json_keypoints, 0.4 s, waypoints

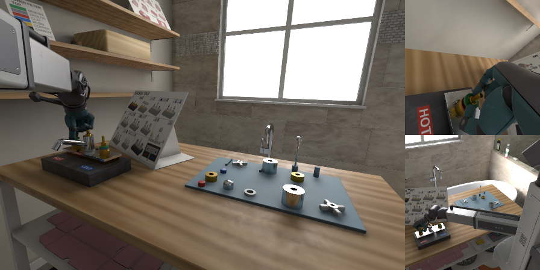R 527 591 93, -5 7 -100, 63 78 3, 2, tips 17 31 104, 18 65 105, 7 32 73, -8 29 66, -17 31 58. Base. Camera 201 -141 273, 83 52 -22, 54 -84 3
{"arm": {"points": [532.9, 582.1, 212.2, 520.6, 582.5, 92.3, 534.4, 599.5, 93.0], "thumb": [17.4, 31.5, 104.2], "index": [18.3, 64.7, 104.6], "middle": [6.9, 32.1, 73.1], "ring": [-8.0, 29.3, 66.2], "little": [-17.2, 30.6, 58.5]}, "base": [0.0, 0.0, 0.000]}

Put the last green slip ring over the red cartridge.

{"arm": {"points": [532.2, 582.4, 208.2, 521.3, 583.4, 88.3, 533.9, 598.9, 88.9], "thumb": [17.3, 33.3, 103.2], "index": [18.4, 62.6, 103.4], "middle": [6.9, 32.1, 73.0], "ring": [-8.2, 29.5, 64.9], "little": [-16.7, 30.6, 59.1]}, "base": [-0.6, -0.5, 0.000]}
